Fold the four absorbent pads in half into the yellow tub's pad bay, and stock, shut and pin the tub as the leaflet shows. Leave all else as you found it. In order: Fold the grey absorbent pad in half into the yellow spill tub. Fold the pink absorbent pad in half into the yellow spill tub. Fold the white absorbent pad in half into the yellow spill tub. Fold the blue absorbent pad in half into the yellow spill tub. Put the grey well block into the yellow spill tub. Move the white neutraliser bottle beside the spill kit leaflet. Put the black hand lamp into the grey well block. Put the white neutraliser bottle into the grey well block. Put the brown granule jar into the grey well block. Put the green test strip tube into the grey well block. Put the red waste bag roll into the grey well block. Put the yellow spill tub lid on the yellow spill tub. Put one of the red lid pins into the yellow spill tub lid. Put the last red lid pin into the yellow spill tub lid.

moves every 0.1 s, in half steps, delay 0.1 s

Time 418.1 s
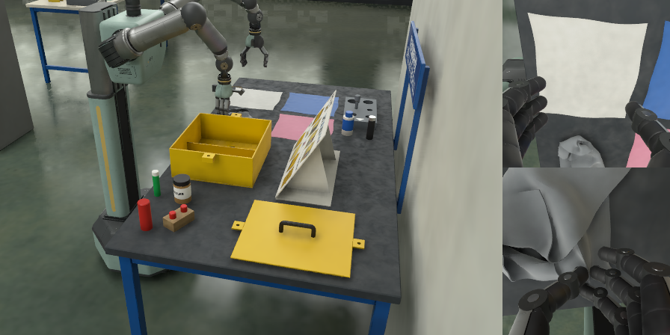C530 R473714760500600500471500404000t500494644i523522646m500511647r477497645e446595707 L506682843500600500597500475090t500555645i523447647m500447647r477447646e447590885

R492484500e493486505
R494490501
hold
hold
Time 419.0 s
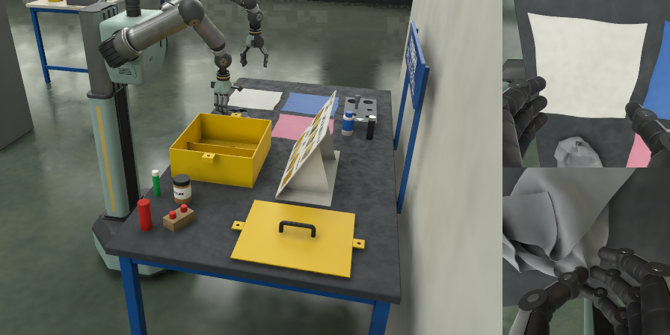C530 R472710761500600500471500404000t500494644i523522646m500511647r477497645e445591707 L506682843500600500597500475090t500555645i523447647m500447647r477447646e447590885

R512440501
R514430501
R514426501
R516424502
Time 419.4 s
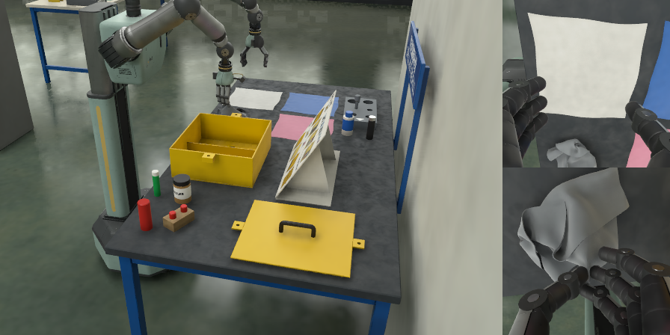C530 R474698761500600500471500404000t500494644i523522646m500511647r477497645e441585705 L506682843500600500597500475090t500555645i523447647m500447647r477447646e447590885

R515426499
R515424499
R515426499
R515426499
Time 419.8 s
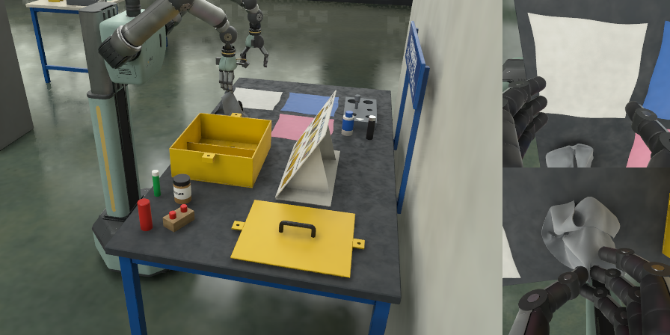C530 R478682761500600500471500404000t500494644i523522646m500511647r477497645e435577705 L506682843500600500597500475090t500555645i523447647m500447647r477447646e447590885

R513426499
R511426496e471468518
R511426496
R511426496
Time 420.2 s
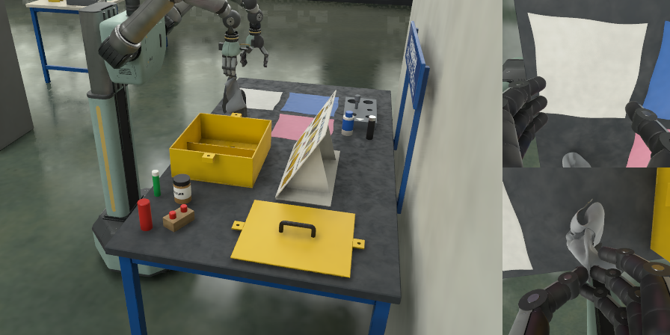C530 R481666761500600500471500404000t500494644i523522646m500511647r477497645e429570707 L506682843500600500597500475090t500555645i523447647m500447647r477447646e447590885

R509426496
R512426494
R512426494
R511428496
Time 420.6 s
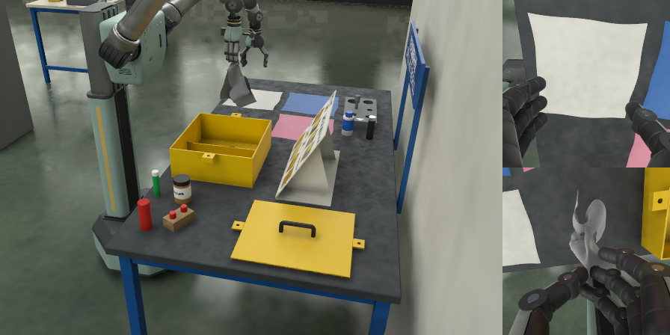C530 R484649761500600500471500404000t500494644i523522646m500511647r477497645e423565711 L506682843500600500597500475090t500555645i523447647m500447647r477447646e447590885

R509432498
R505450497
R503468497
R501486496
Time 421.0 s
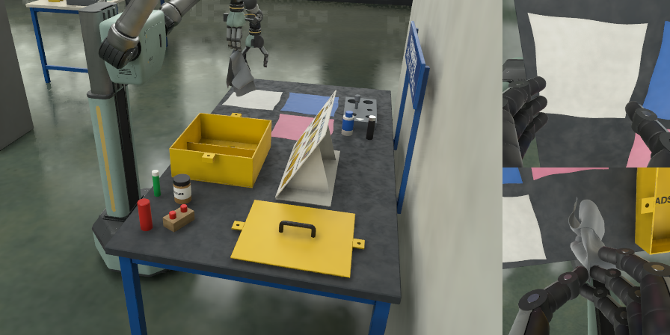C530 R486636761500600500471500404000t500494644i523522646m500511647r477497645e418561718 L506682843500600500597500475090t500555645i523447647m500447647r477447646e447590885

R498496498
hold
hold
hold
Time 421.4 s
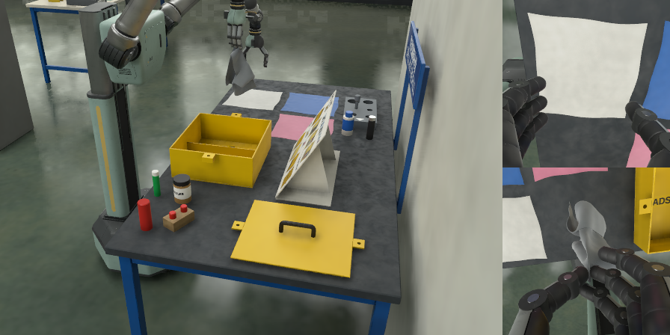C530 R487634760500600500471500404000t500494644i523522646m500511647r477497645e417560719 L506682843500600500597500475090t500555645i523447647m500447647r477447646e447590885

hold
R497500497
hold
hold
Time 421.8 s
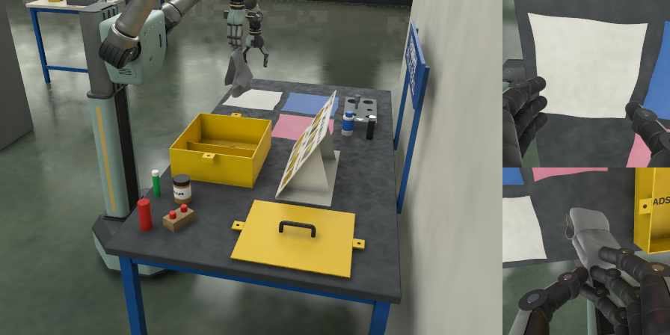C530 R487634760500600500471500404000t500494644i523522646m500511647r477497645e417560719 L506682843500600500597500475090t500555645i523447647m500447647r477447646e447590885

hold
hold
hold
hold
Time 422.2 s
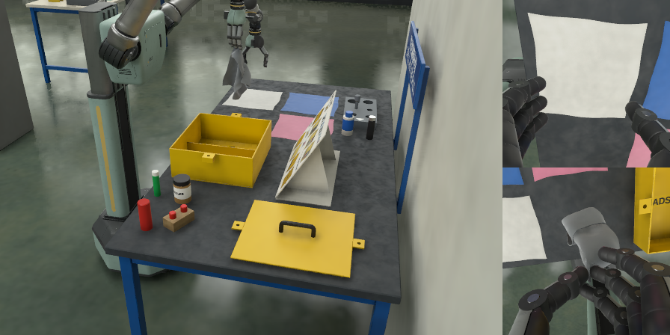C530 R487634760500600500471500404000t500494644i523522646m500511647r477497645e417560719 L506682843500600500597500475090t500555645i523447647m500447647r477447646e447590885

hold
hold
hold
hold
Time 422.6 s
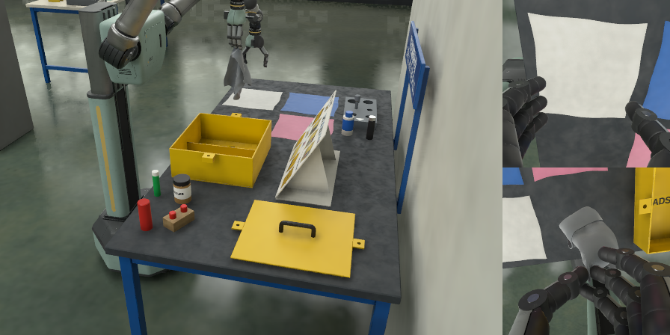C530 R487634760500600500471500404000t500494644i523522646m500511647r477497645e417560719 L506682843500600500597500475090t500555645i523447647m500447647r477447646e447590885

hold
hold
hold
hold
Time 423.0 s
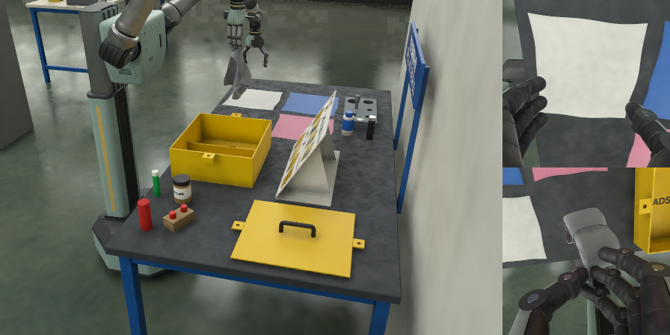C530 R487634760500600500471500404000t500494644i523522646m500511647r477497645e417560719 L506682843500600500597500475090t500555645i523447647m500447647r477447646e447590885

hold
hold
hold
hold
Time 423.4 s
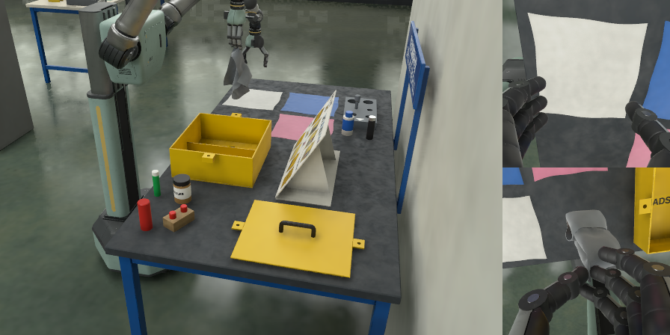C530 R487634760500600500471500404000t500494644i523522646m500511647r477497645e417560719 L506682843500600500597500475090t500555645i523447647m500447647r477447646e447590885

hold
hold
hold
hold
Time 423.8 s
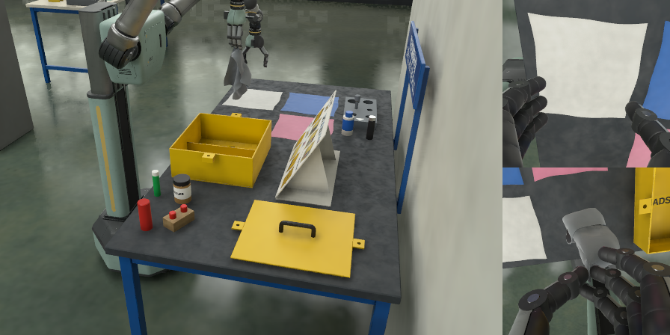C530 R487634760500600500471500404000t500494644i523522646m500511647r477497645e417560719 L506682843500600500597500475090t500555645i523447647m500447647r477447646e447590885

hold
hold
hold
hold
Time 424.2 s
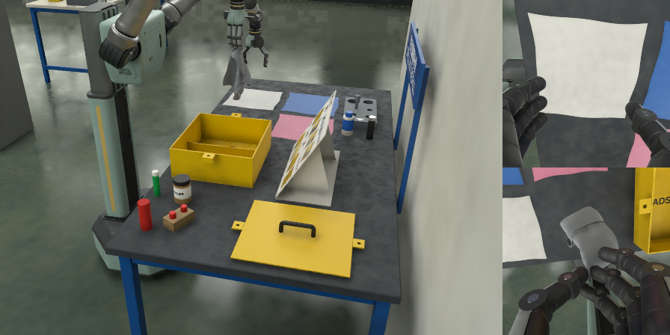C530 R487634760500600500471500404000t500494644i523522646m500511647r477497645e417560719 L506682843500600500597500475090t500555645i523447647m500447647r477447646e447590885

hold
hold
hold
hold
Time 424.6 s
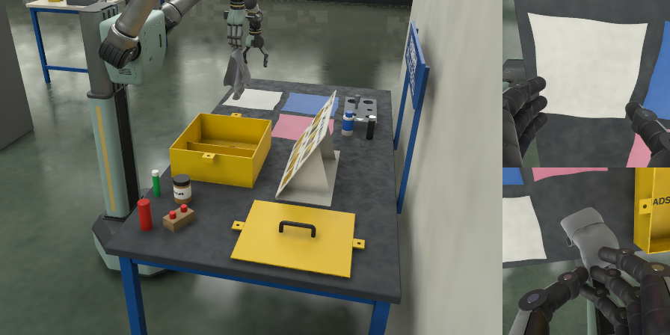C530 R487634760500600500471500404000t500494644i523522646m500511647r477497645e417560719 L506682843500600500597500475090t500555645i523447647m500447647r477447646e447590885

hold
hold
hold
hold
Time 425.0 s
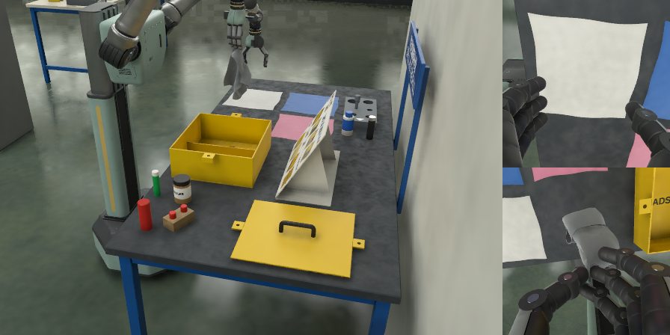C530 R487634760500600500471500404000t500494644i523522646m500511647r477497645e417560719 L506682843500600500597500475090t500555645i523447647m500447647r477447646e447590885

hold
hold
hold
hold
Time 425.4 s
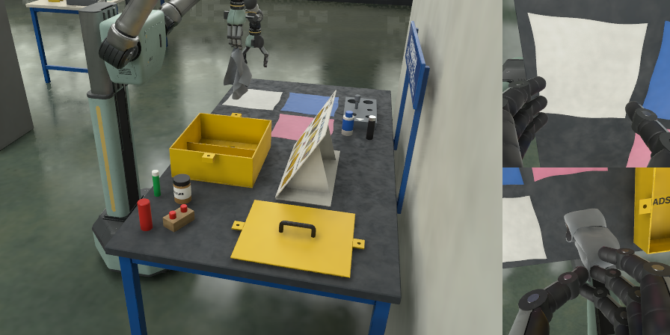C530 R487634760500600500471500404000t500494644i523522646m500511647r477497645e417560719 L506682843500600500597500475090t500555645i523447647m500447647r477447646e447590885

hold
hold
hold
hold
hold
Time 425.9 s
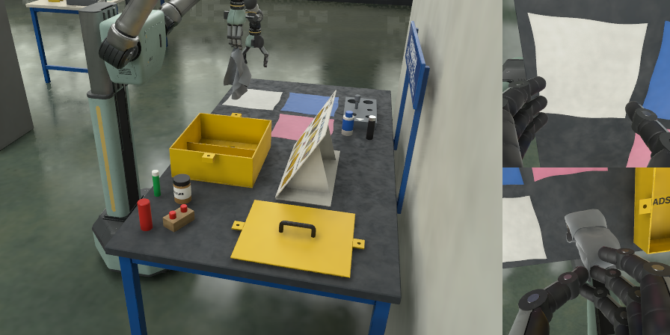C530 R487634760500600500471500404000t500494644i523522646m500511647r477497645e417560719 L506682843500600500597500475090t500555645i523447647m500447647r477447646e447590885

hold
hold
hold
hold
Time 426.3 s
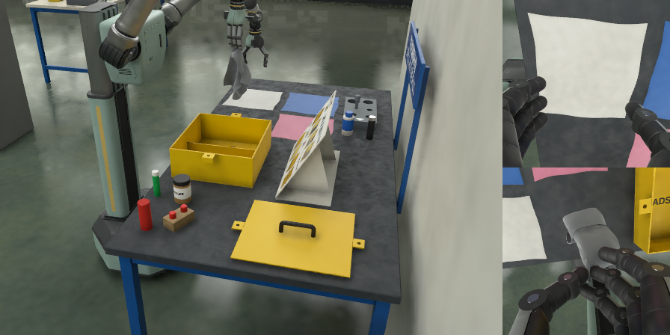C530 R487634760500600500471500404000t500494644i523522646m500511647r477497645e417560719 L506682843500600500597500475090t500555645i523447647m500447647r477447646e447590885

hold
hold
hold
hold
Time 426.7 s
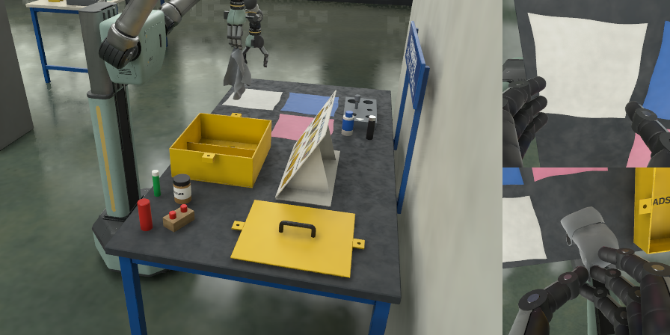C530 R487634760500600500471500404000t500494644i523522646m500511647r477497645e417560719 L506682843500600500597500475090t500555645i523447647m500447647r477447646e447590885

hold
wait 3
L497498497m500501500r500501500
L496498491496500501500t500496500i500503500m500504500r500504500
L494498482489500504500t500493500i500506500m500507500r500508500e504516509
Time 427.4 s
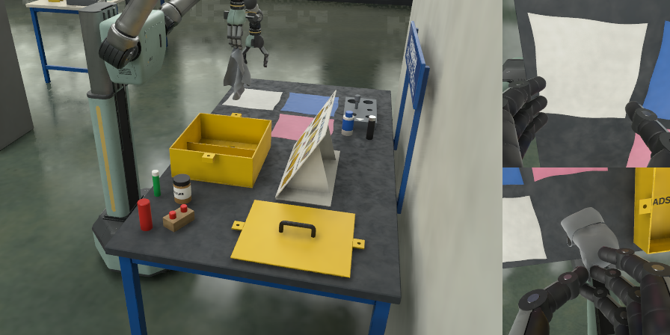C530 R487634760500600500471500404000t500494644i523522646m500511647r477497645e417560719 L506682843500600500597500475090t500555645i523447647m500448647r477447646e447590885

L491496469478498505500t500489500i500510500m500510500r500510500e503532521
L489498457472498506500t500490500i500511500m500511500r500511500e500538527
L489498450468498507500t500492500i500510500m500505500r500505500e498542528
L487498448465498508500t500494500i500504500m500505500r500505500e498546528
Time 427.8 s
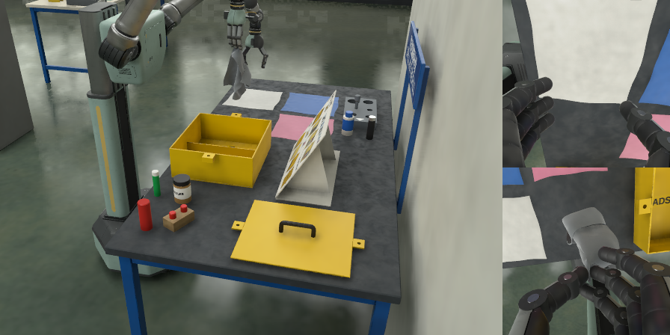C530 R487634760500600500471500404000t500494644i523522646m500511647r477497645e417560719 L505682836497599486597500476072t500546645i523456647m500457646r477457646e447595889

L488496446465498508500t500504500m500502500r500502500e498546526
L486498445464498506500t500491499i500508499m500509500r500509500e496548526
L486498445464498506500t500498499i500502499m500502500r500501500e497552524
L487498448463498508500t500495499i500502500m500502500r500502500
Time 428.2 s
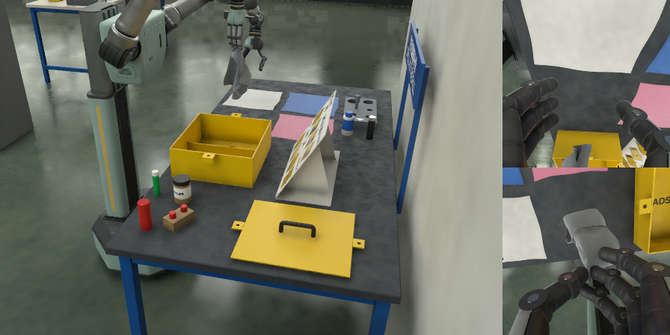C530 R487634760500600500471500404000t500494644i523522646m500511647r477497645e417560719 L503681825492592461597499477064t500544645i523461647m500462647r477462646e446605895

L487498448465498508500t500499500i500497500m500498500r500497500
R497498497 L487498448466498507500m500498500r500498500
L488500446466498507500i500499500
L487500450468498507500
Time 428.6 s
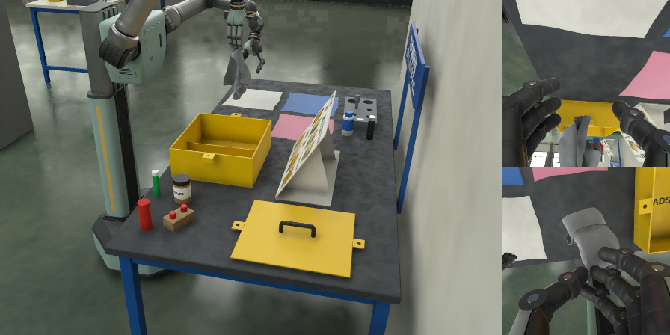C530 R487634760500600500471500404000t500494644i523522646m500511647r477497645e417560719 L500681813487578439598500479058t500539645i523462646m500463647r477463646e445614899

L490498465474500504500t500501500
L493498478483500502500
L494498488
hold
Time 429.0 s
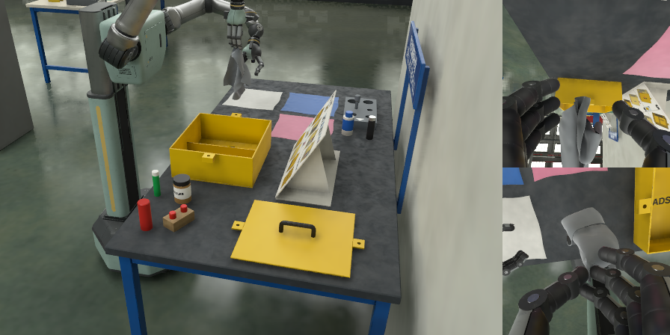C530 R487634760500600500471500404000t500494644i523522646m500511647r477497645e417560719 L498681805485565426598500480059t500539645i523462646m500462647r477462646e443620901

hold
hold
hold
L498498498
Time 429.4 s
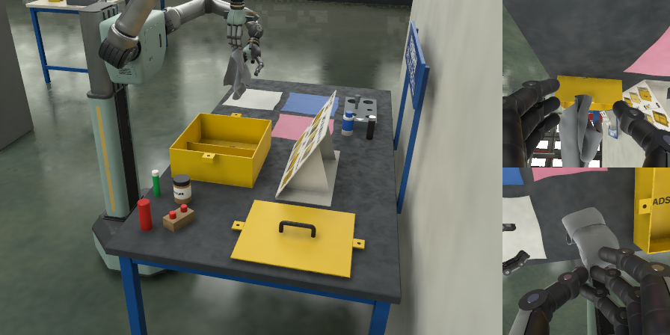C530 R487634760500600500471500404000t500494644i523522646m500511647r477497645e417560719 L498681804485564425598500480060t500540645i523462646m500462647r477462646e443620902

L499498496
hold
hold
hold
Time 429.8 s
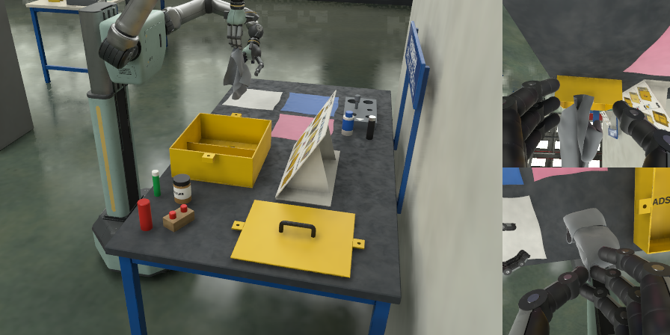C530 R487634760500600500471500404000t500494644i523522646m500511647r477497645e417560719 L498681804485564425598500480060t500540645i523462646m500462647r477462646e444620901

hold
R497470497
R497462497
R496554499
R496636499
